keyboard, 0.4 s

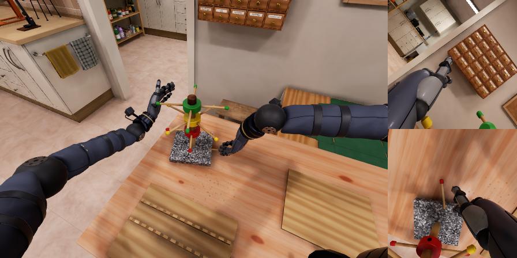R 97 463 409, -70 40 59, 34 91 -22, 0, tips 56 104 75, 21 106 124, 4 106 125, -12 107 121, -29 104 102. L -79 413 584, 94 -19 29, 32 18 -93, 0, tips 56 -104 75, 21 -106 124, 4 -106 126, -12 -107 122, -32 -102 104. Base. Head -10 47. Camera 640, 0 73 68, 100 0 0

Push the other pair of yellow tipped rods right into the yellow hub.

R> a30 f20 s1 k4 e10 l1 L> d16 f12 w9 k6 e1
